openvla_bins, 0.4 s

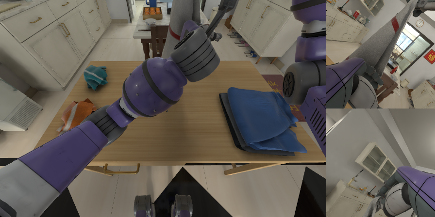R 68 -370 228, -61 5 79, -55 -74 -38, 0, tips 14 50 120, 21 59 126, 4 50 122, -12 50 122. L 144 -239 356, 76 -34 56, 62 64 -45, 52, tips 15 -13 124, 21 -80 126, 4 -80 125, -12 -81 122. Base. Head 0 54. Camera 1215, 0 -58 -81

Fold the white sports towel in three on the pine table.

128 128 128 128 128 128 0 128 128 128 128 128 128 128 128 128 128 128 128 128 128 128 128 128 128 140 128 128 128 128 128 128 128 128 128 128 128 128 128 128 128 128 128
